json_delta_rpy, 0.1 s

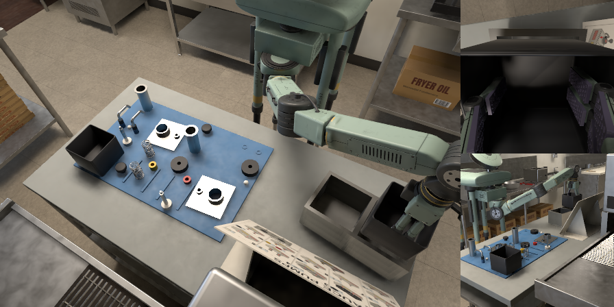R 588 491 1076, -1 -1 -100, 99 -14 -1, 78. Base. Camera 1030 315 1774, -49 -33 -81, -51 86 -5

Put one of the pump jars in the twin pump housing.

{"arm": {"position": {"x": 0.4, "y": 0.1, "z": 0.1}, "grip": 0.67}}
